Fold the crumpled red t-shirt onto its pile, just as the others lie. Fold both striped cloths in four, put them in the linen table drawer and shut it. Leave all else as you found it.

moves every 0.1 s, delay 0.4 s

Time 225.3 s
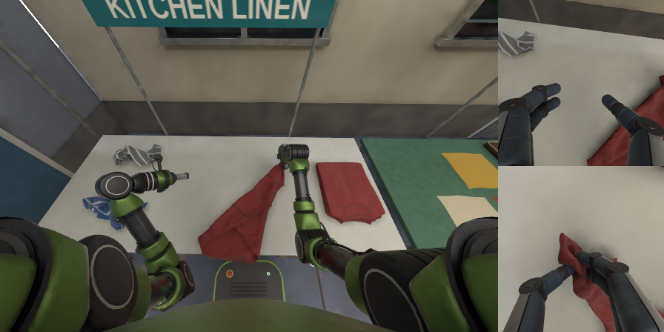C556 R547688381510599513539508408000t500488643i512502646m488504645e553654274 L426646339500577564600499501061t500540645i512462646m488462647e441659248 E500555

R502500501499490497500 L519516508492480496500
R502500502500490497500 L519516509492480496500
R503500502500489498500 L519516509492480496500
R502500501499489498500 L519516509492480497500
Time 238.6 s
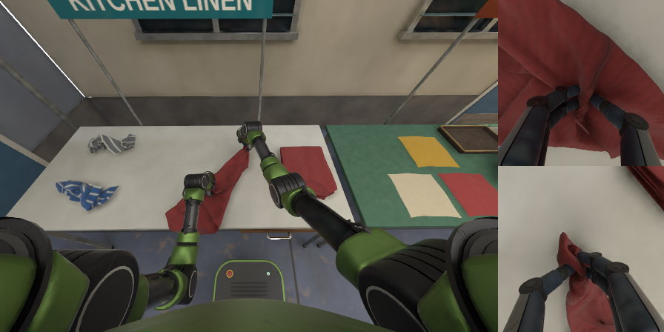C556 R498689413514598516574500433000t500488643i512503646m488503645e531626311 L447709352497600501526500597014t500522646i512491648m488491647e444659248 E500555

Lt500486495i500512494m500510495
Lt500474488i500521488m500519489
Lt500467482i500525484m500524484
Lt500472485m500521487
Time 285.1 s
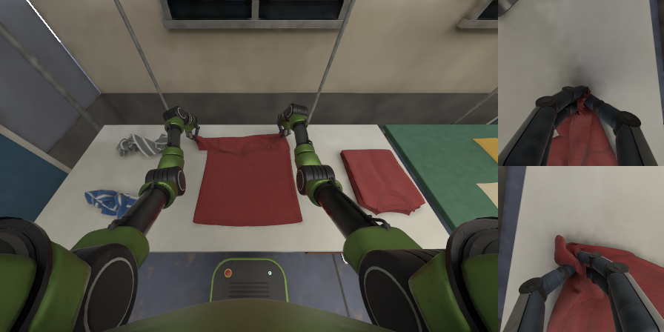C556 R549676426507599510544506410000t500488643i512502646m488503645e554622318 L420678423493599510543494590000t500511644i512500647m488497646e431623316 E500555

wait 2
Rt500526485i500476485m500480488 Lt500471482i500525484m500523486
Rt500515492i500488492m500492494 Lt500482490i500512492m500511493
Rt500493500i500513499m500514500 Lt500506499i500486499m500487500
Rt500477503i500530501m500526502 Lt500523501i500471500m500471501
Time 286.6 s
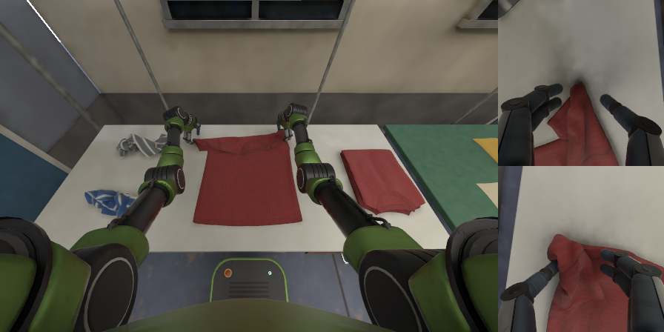C556 R549676426507599509543505410056t500463646i512536647m488536647e554621318 L419679423492599509542495590055t500537645i512464646m488464647e431622317 E500555

hold
R500498498
L500498499
R501497498 L500497499
R501495498 L500495498
R501492497 L500492496
R500486495 L500486494
R500481493 L501479492
R500474491 L501472491
R500470490 L501468490
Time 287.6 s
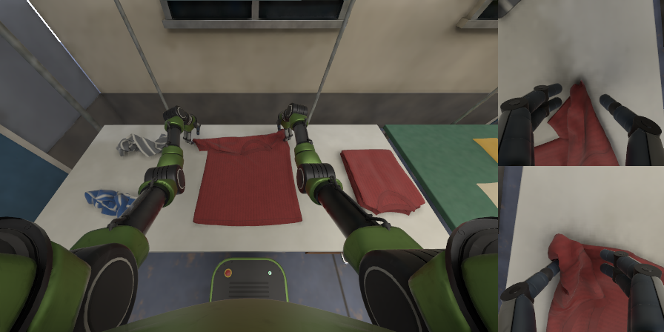C556 R549676426507599509543505410056t500463645i512536646m488536647e554621318 L419678423492599509542495590055t500536645i512464646m488464647e431622317 E500555

R500470489 L500467490
R500473490 L500470490
R501478492 L500476492
R501484494 L500483494
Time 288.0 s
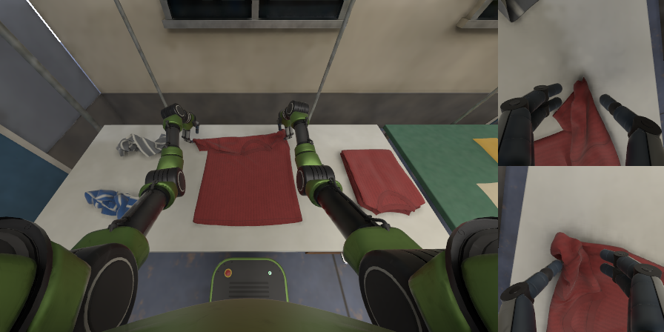C556 R549671425507599509543505410056t500463645i512536646m488536647e554623317 L419673422492599509542495590055t500536645i512464646m488464647e431624315 E500555

L500490496
hold
hold
R500498499
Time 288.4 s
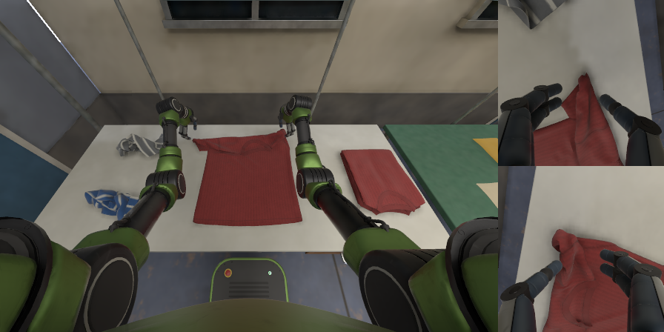C556 R549662422507599509543506410056t500463645i512536646m488536647e554624316 L419664419492599509542495590055t500536645i512464646m488464647e431625314 E500555

hold
hold
L501498499
R500496498e500495501 L501495499e500494502
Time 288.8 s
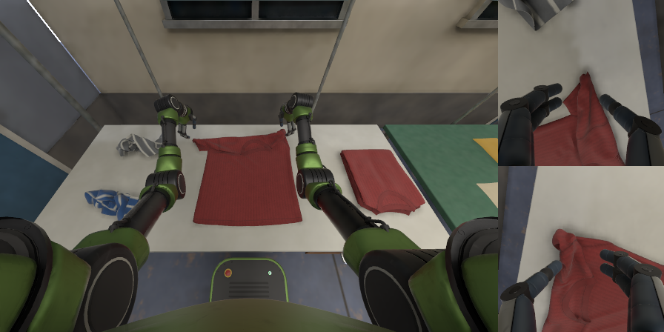C556 R549660421507599509543505410056t500463645i512536646m488536647e554624316 L419662418492599509542495590055t500536645i512464646m488464647e431626314 E500555

R500490498e500489501 L501489499e500488502
R500482498e500481501 L500481499e500480502
R501474499e500474502 L500474498e500474502
R501467499e500469503 L500467498e499470503
R501465499e500468503 L500465498e499468503
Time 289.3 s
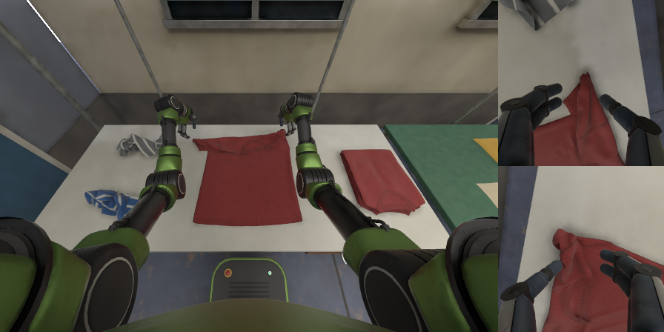C556 R549660421507599509543505410056t500463645i512536646m488536647e554624316 L419661418492599509542495590055t500536645i512464646m488464647e431625314 E500555

R500467499e500468503 L501467499e500468503
R500469499e500469502 L501469499e500469502
R500470499e500469502 L501471499e500469502
R500470499e500469502 L500471499e500469502
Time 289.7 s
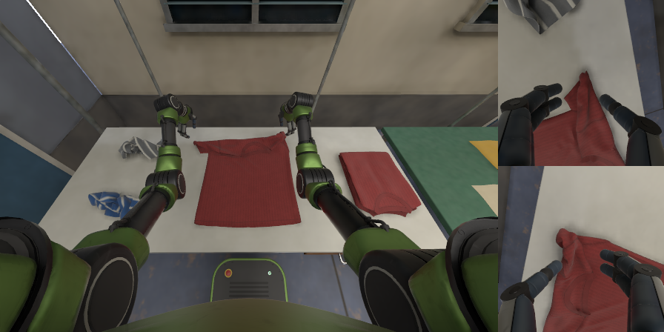C556 R549659421507599509543505410056t500463645i512536646m488536647e554624316 L419661418492599509542495590055t500536645i512464646m488464647e431625314 E500555

R500471499e500469502 L500471499e500469502
R501471499e500470502 L500471498e499469502
R501472498e500470502 L500472498e500470502
R501472498e500470502 L500472498e500470502
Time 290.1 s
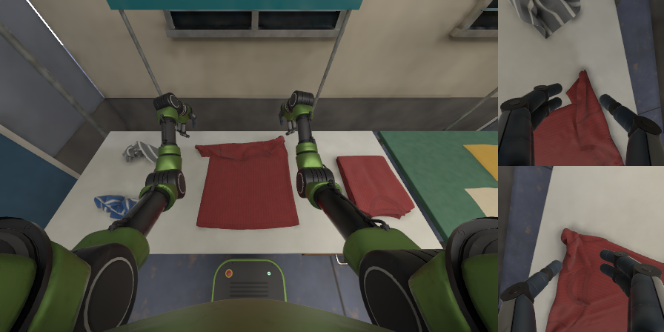C556 R549658421507599509543505410056t500463645i512536646m488536647e554624316 L419659418492599509542495590055t500536645i512464646m488464647e431625314 E500555

R500472498e500470502 L501472499e500469502
R500472499e500469502 L501471499e500469502
R500474499e500470501 L501474499e500469502
R500480499e500473501 L500479499e500473501
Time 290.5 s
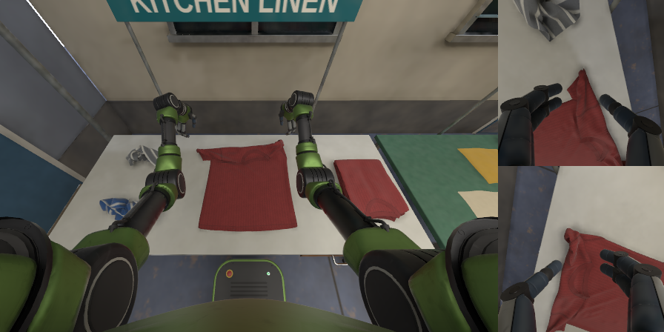C556 R549658421507599509543505410056t500463645i512536646m488536647e554624316 L419659418492599509542495590055t500536645i512464646m488464647e431625314 E500555

R500487499e500481501 Le500481501
hold
hold
hold
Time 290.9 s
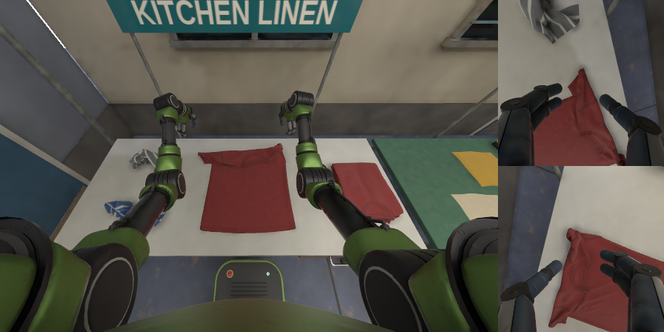C556 R549659421507599509543505410056t500463645i512536646m488536647e554624316 L419660418492599509542495590055t500536645i512464646m488464647e431625314 E500555

hold
R501498498 B497500500
L501498498 B487501500
B473502500
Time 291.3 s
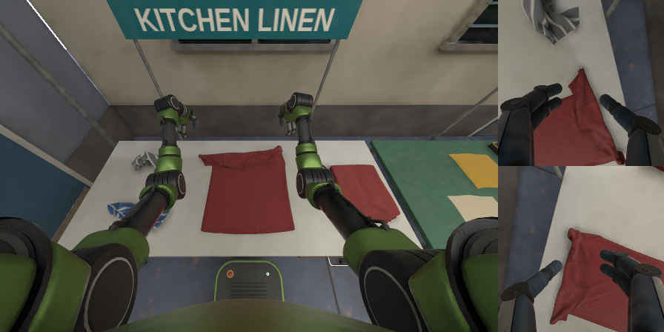C556 R549660421507599509543505410056t500463645i512536646m488536647e554624316 L419662418492599509542495590055t500536645i512464646m488464647e431626314 E500555

B459502501
B448502501
B441503501
B440504501
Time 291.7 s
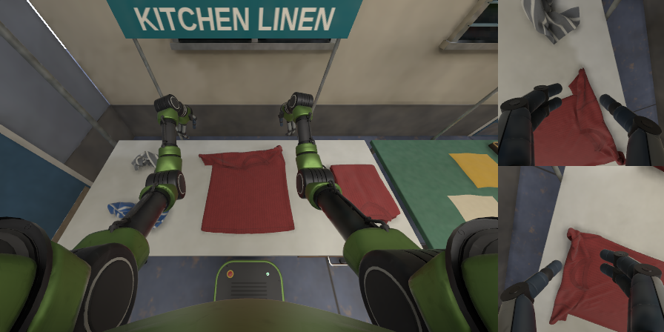C556 R549661420507599509543505410056t500463645i512536646m488536647e554624314 L419662417492599509542495591055t500536645i512464646m488464647e431625312 E500555

R500501501 B444503501
B451502501
B462502501
B476502500
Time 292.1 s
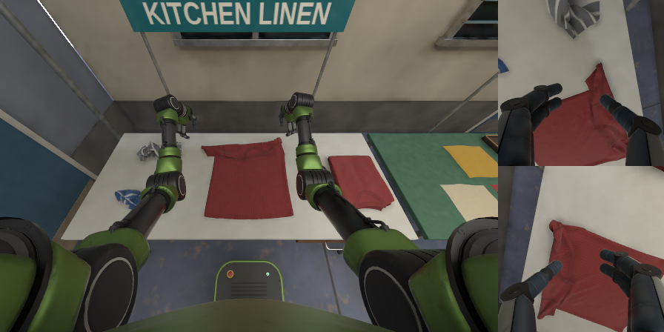C556 R549659420507599509543505410056t500463645i512536646m488536647e554625314 L419661417492599509542495590055t500536645i512464646m488464647e431626312 E500555

hold
hold
hold
hold
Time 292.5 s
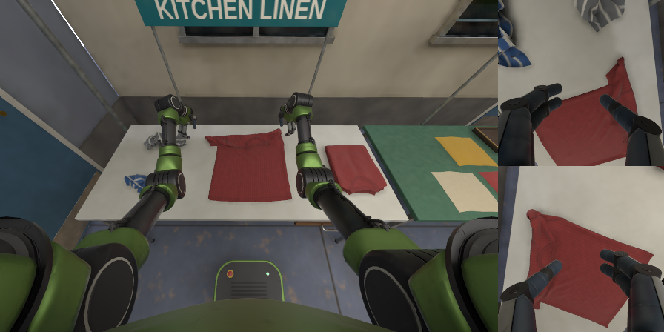C555 R549660422507599509543505410056t500463645i512536646m488536647e554624318 L419661419492599509542495590055t500536645i512464646m488464647e431625316 E500555

hold
hold
hold
hold
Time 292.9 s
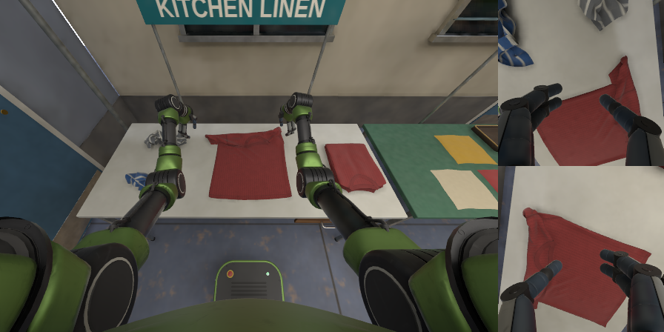C556 R549661422507599509543505410056t500463645i512536646m488536647e554624316 L419662419492599509542495590055t500536645i512464646m488464647e431625314 E500555

hold
hold
hold
hold
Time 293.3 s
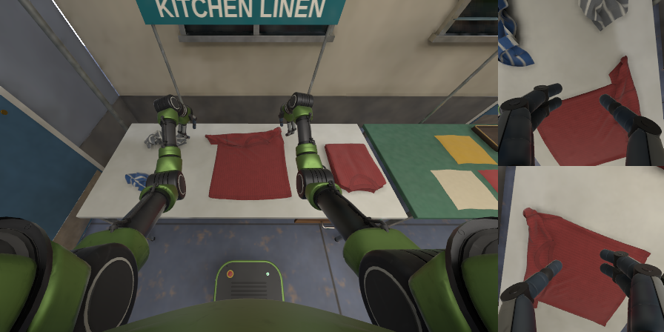C556 R549660421507599509543505410056t500463645i512536646m488536647e554625316 L419661418492599509542495590055t500536645i512464646m488464647e431626314 E500555

R500499497 L501499497
R500502494 L503501494
R500506489 L505505490
R500512480499501500500 L510512481499499500500
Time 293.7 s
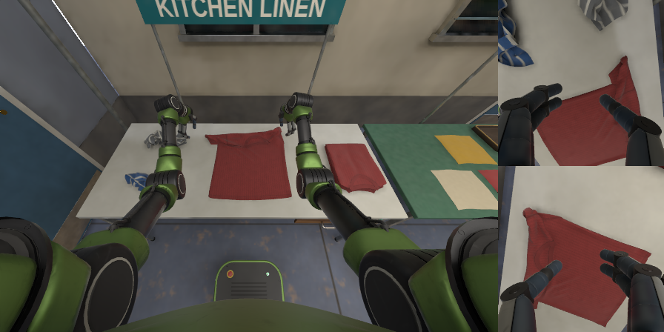C556 R549660421507599509543505410056t500463645i512536646m488536647e554624315 L419662418492599509542495590055t500536645i512464646m488464647e431626313 E500555

R500518470 L514518472499499499500
R499524460499502501500 L520524463499498499500
R499529453499502501500 L523528456499498499500
R498532449498502501500 L525531452498498499500
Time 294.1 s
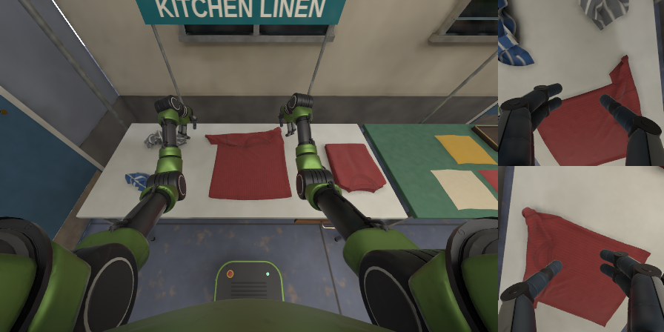C556 R549661420507599509543505410056t500463645i512536646m488536647e554626314 L420662417492599509542495590055t500536645i512464646m488464647e432627313 E500555

R499534448498502501500 L526532451
R498534448498502501500 L526533451498498499500
R498534447498502501500 L526533451498498499500
R498534447498502501500 L526533451498498499500
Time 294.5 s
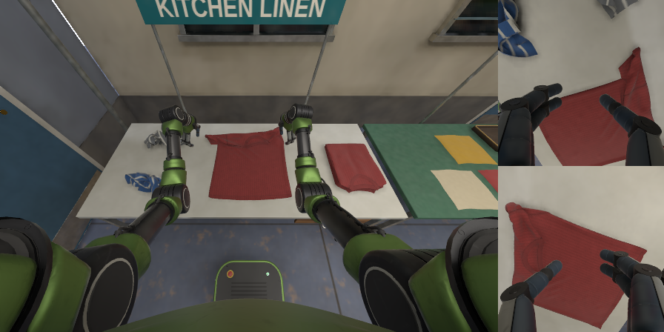C556 R549668410506599508542505409056t500463645i512536646m488536647e554635305 L425669407493599508541495591055t500536645i512464646m488464647e435636304 E500555

R499534447498502501500 L526533451498498499500
R499534447498503501500 L526533451498498499500
R499534447498503501500 L525533451498498499500
R498534447 L526533451498498498500
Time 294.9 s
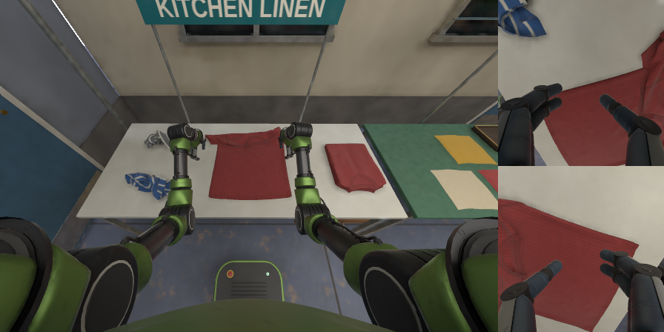C556 R548678394505600506539504408056t500463645i512536646m488536647e554646290 L433679393494600506539497592055t500536645i512464646m488464647e439647289 E500555

R498534448498502501500 L525533451
R498531452498502501500 L523530454498499499500
R499528457 L521527459498499499500
R499522466 L516520469
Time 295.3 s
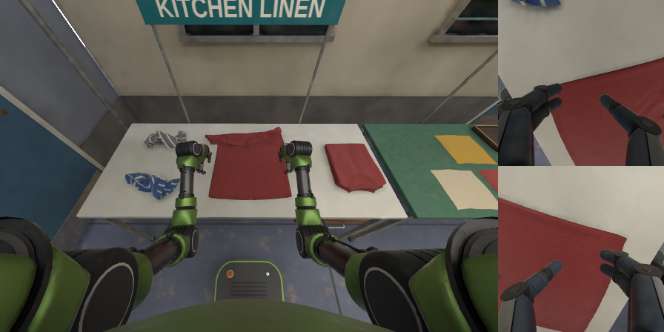C556 R548689378504600504537502407056t500463645i512536646m488536647e554654274 L441690378495600504537498593055t500536645i512464646m488464647e442654274 E500555

R499515476499501500500 L512515478499499499500
R499509486 L507508487
hold
R500501497
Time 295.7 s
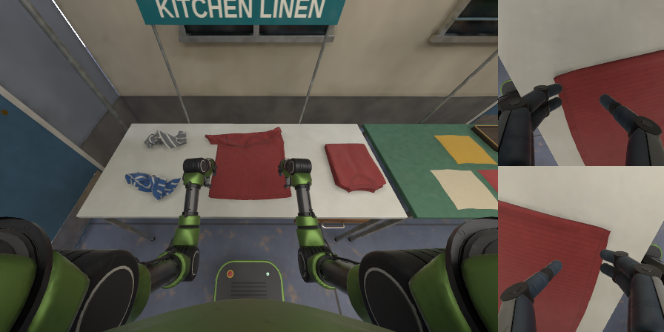C556 R547700363504600502535501406056t500463645i512536646m488536647e554658259 L449700363496600502535499594055t500536645i512464646m488464647e444658260 E500555

L500500498
hold
hold
R502503500 L499503500
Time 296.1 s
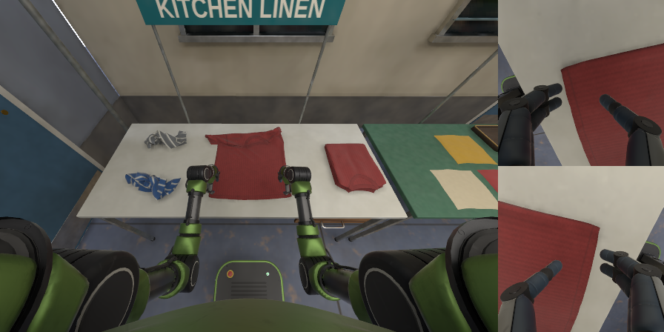C556 R547704357504600502534500406056t500463645i512536646m488536647e554659254 L452704358497600502535500594055t500536645i512464646m488464647e444659255 E500555

R503507502 L499507500
R506515504 L498515501
R508522506 L497522501
R510528506 L496527501
R510529507 L496530501
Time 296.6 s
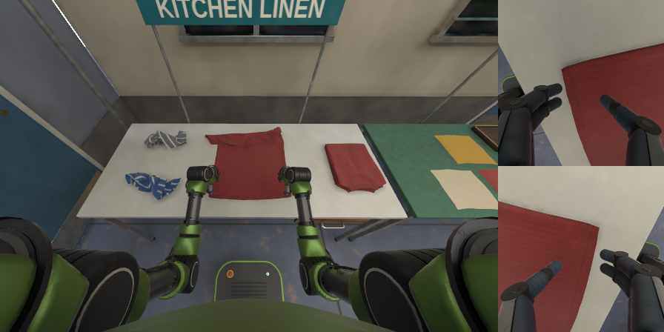C556 R547704357504600501534500406056t500463645i512536646m488536647e554659253 L452704358497600501535500594055t500536645i512464646m488464647e444659255 E500555

R508527505 L497528501
R505524503 L498524500
R503519501 L499518500
R502514500 L499514499
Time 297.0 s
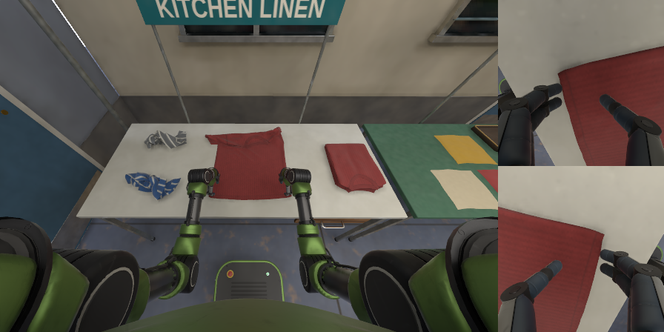C556 R550711359504600501534500406056t500463645i512536646m488536647e554659255 L451711358497600501535500594055t500536645i512464646m488464647e444659255 E500555

R501510500 L500510499
R500507499 L500507499
hold
hold
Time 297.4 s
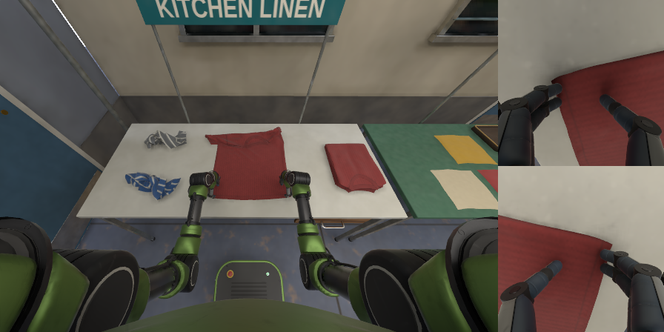C556 R551719360504600501534500406056t500463645i512536646m488536647e554659256 L450719359497600501535500594055t500536645i512464646m488464647e444659255 E500555

hold
Rt500504500i500496500m500496500 Lt500496500i500504500m500504500
Rt500505500i500495500m500495500 Lt500495500i500505500m500505500
Rt500505500 Lt500495500
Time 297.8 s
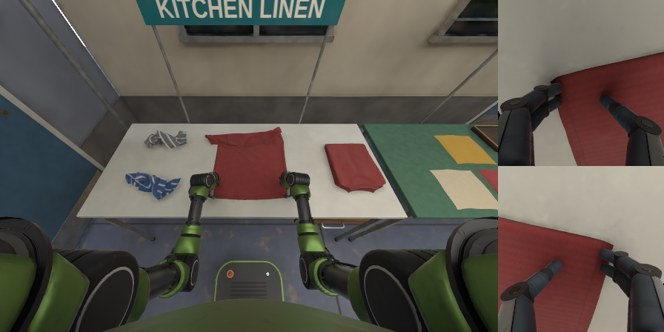C555 R551721360504600501534500406056t500463645i512536646m488536646e555659257 L450721359497600501535500594055t500536645i512464646m488464646e444659256 E500555

Rt500505500i500495500m500495500 Lt500495500i500505500m500504501
Rt500505500i500495500 Lt500495500i500505500m500504501
Rt500505500i500495500m500496500 Lt500495500i500505500m500504500
Rt500505500i500495500m500496501 Lt500495500i500505500m500505500
Rt500505500i500495500m500496501 Lt500495500i500505500
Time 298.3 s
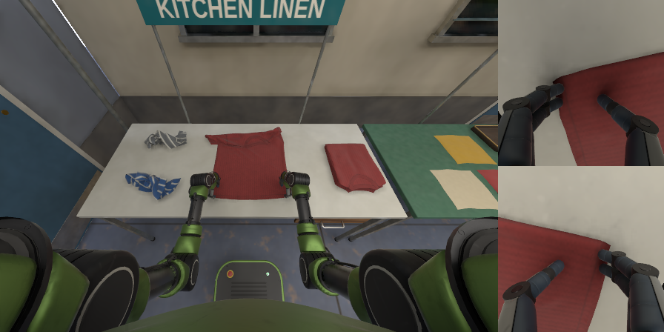C555 R551721360504600501534500406049t500467646i512532647m488533646e555659257 L450721359497600501535500594048t500532645i512467647m488466646e444659256 E500555

Rt500505500i500495500m500496500 Lt500495500i500505500m500504501
Rt500505500i500495500m500495500 Lt500495500i500505500m500504501
Rt500505500i500495500m500495500 Lt500495500i500505500m500504500
Rt500506500i500495500 Lt500495500i500505500m500505500
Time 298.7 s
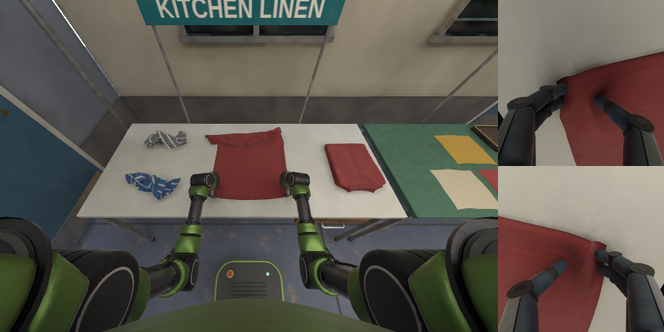C555 R551721360504600501534500406040t500472646i512527647m488530646e555659257 L450721359497600501535500594039t500527645i512472647m488469646e444659256 E500555

Rt500506500i500495500m500496500 Lt500495500i500505500
Rt500506500i500495500m500496501 Lt500495500i500505500m500504501
Rt500506500i500495500m500496501 Lt500494500i500505500m500504501
Rt500506500i500495500m500496501 Lt500494499i500505500m500504500
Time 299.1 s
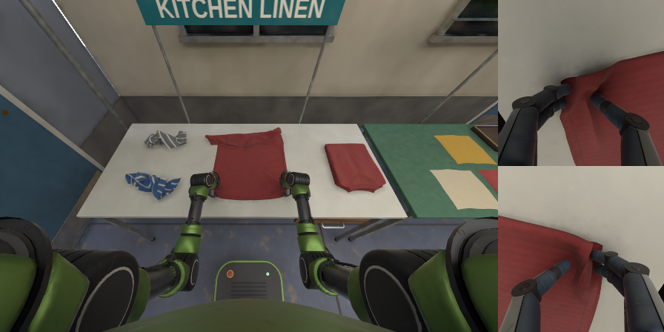C555 R551721361504600501534500406030t500477646i512522647m488526646e554659257 L450721359497600501535500594030t500522646i512478647m488472646e444659256 E500555

Rt500506500i500495500m500495500 Lt500494500i500505500m500505500
Rt500506500i500495500m500495500 Lt500494500i500505500m500505500
Rt500506500i500495500m500495500 Lt500495500i500505500
Rt500507499i500495500m500495500 Lt500494499i500505500m500504500
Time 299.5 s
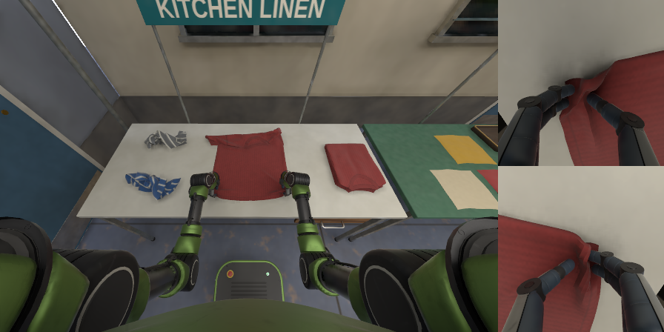C555 R551721361504600502534500406020t500483646i512517647m488522647e555659257 L450721359497600501535500594020t500516646i512483647m488476647e444659256 E500555

Rt500507499i500494500m500495500 Lt500494499i500505500m500504500
Rt500502499i500494499m500495500 Lt500494500i500505500
Ri500493499m500495500 Lt500499499i500506499m500504500
Ri500493499m500495500 Lt500499499i500504499m500505500
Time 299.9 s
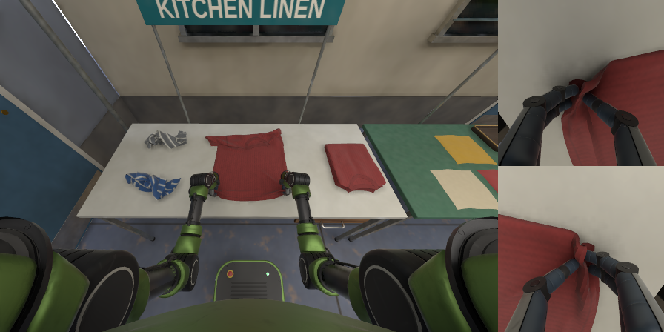C555 R551721361504600502534500406008t500489646i512512647m488517646e555659257 L450721359497600501535500594009t500510646i512488647m488480646e444659256 E500555

Ri500493499m500494500 Li500502499m500505500
Ri500498499m500494500 Lm500505500
Rt500502499i500499499m500494500 Lm500505500
Rt500508497i500492497m500495498 Lt500492496i500506497m500505498
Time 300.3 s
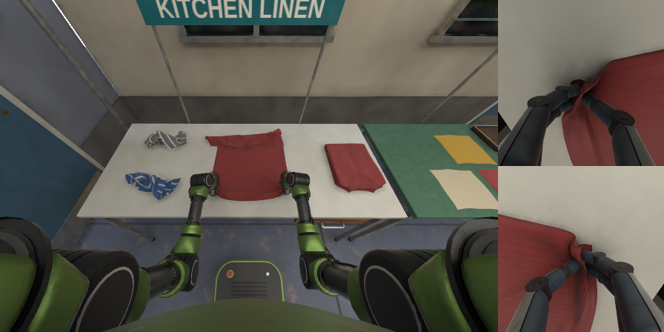C555 R551721361504600502534500406003t500490646i512508647m488513647e554659257 L450721359497600502535500594005t500509647i512491648m488483647e444659256 E500555

Rt500520490i500482492m500486493 Lt500480489i500516493m500514494
Rt500530481i500474486m500478488 Lt500470481i500524487m500522489
Rt500533478i500472484m500477487 Lt500468479i500527486m500523489
hold
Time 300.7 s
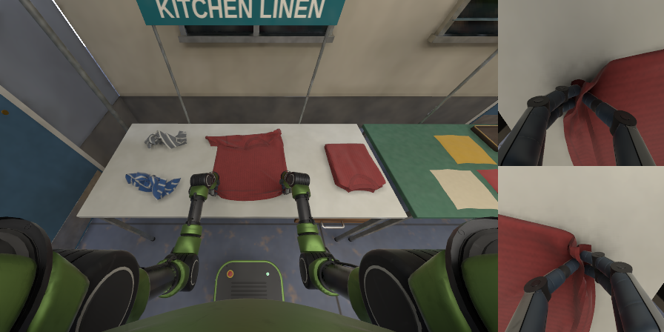C555 R551721361504600502534500406002t500489646i512507648m488509647e555659257 L450721359497600501535500594004t500510646i512491647m488485647e444659256 E500555

Rt500532479
hold
hold
R500500498 L500500499
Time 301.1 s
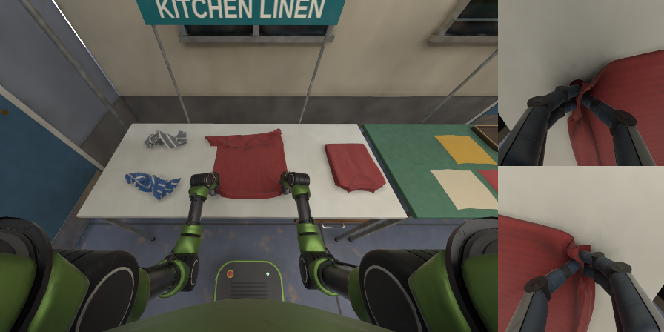C555 R551721360504600502534500406000t500490645i512506647m488507646e554659257 L450721359497600502535500594000t500507645i512492647m488489645e444659256 E500555

R500498498 L500497499
R499493499 L501492500
R499487499 L501487501i500527485
R498481500 L502481502
R498476501 L502476504
R498470506501499500500 L502469509501501500500
R498464512502499500500 L501464514502501500500
R499457519504498501500 L501457521504502500500
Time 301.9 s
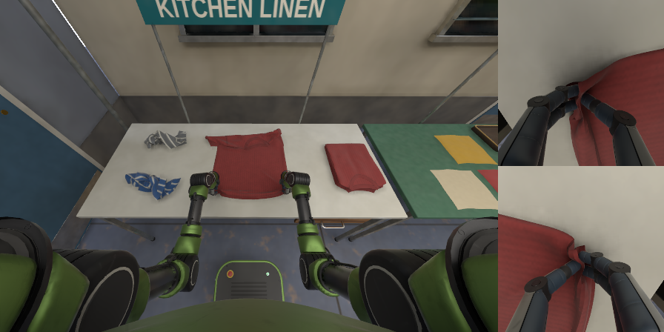C556 R551719360504600501534500406000t500492645i512504647m488506645e554659256 L450719359497600501535500594000t500507645i512491647m488490645e444659255 E500555

R499451525505497501500 L501451526505503500500
R500447529506496501500 L500447530506504500500
R500444532507496500500 L500444532507504500500
R500443533507496500500 L500443533507504500500
